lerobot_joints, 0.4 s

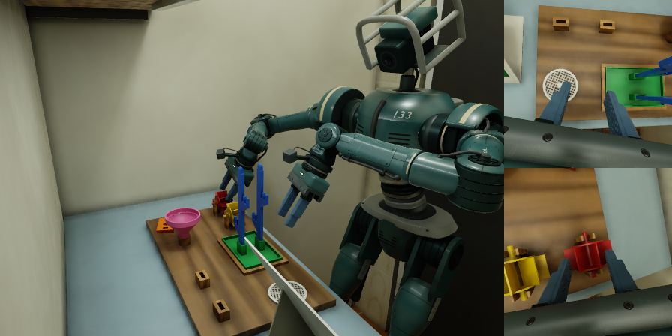R joints 46 67 -54 126 -135 104 53, 410 -365 106, 28 -41 -87, -14 -91 39, 46. L joints 89 29 -85 114 -116 81 65, 476 30 194, 47 -18 -87, -35 -94 1, 46. Torso joints 428. Base. Camera 995 648 588, -53 -78 -32, -83 56 0
{"right_j1.pos": 46.0, "right_j2.pos": 66.8, "right_j3.pos": -53.8, "right_j4.pos": 125.9, "right_j5.pos": -135.0, "right_j6.pos": 103.6, "right_j7.pos": 52.9, "right_grip.pos": 42, "left_j1.pos": 89.3, "left_j2.pos": 29.1, "left_j3.pos": -85.0, "left_j4.pos": 113.6, "left_j5.pos": -115.6, "left_j6.pos": 81.2, "left_j7.pos": 65.3, "left_grip.pos": 42, "t1.pos": 427.5, "forward.pos": 0.0, "left.pos": 0.0, "turn_left.pos": 0.0}

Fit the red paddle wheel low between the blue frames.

{"right_j1.pos": 45.1, "right_j2.pos": 67.1, "right_j3.pos": -54.2, "right_j4.pos": 124.8, "right_j5.pos": -135.9, "right_j6.pos": 101.7, "right_j7.pos": 52.5, "right_grip.pos": 42, "left_j1.pos": 89.3, "left_j2.pos": 29.1, "left_j3.pos": -85.0, "left_j4.pos": 113.5, "left_j5.pos": -115.6, "left_j6.pos": 81.2, "left_j7.pos": 65.3, "left_grip.pos": 42, "t1.pos": 427.5, "forward.pos": -0.1, "left.pos": -0.1, "turn_left.pos": 0.0}
